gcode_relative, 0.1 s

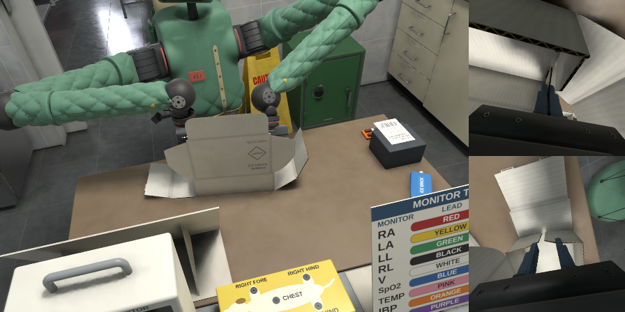R 612 -187 87, 8 -2 -100, -95 29 -8, 34. L 725 29 52, 55 -17 -82, 29 96 0, 2. Base. Camera 1475 -290 832, -72 20 -67, 34 94 -8

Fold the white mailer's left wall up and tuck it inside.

T1 G91 G1 X5.1 Y-1.2 Z1.1 A-0.2 B-0.4 C0.0 S68.8
T2 G91 G1 X0.0 Y0.0 Z0.0 A0.0 B0.0 C0.0 S0.0
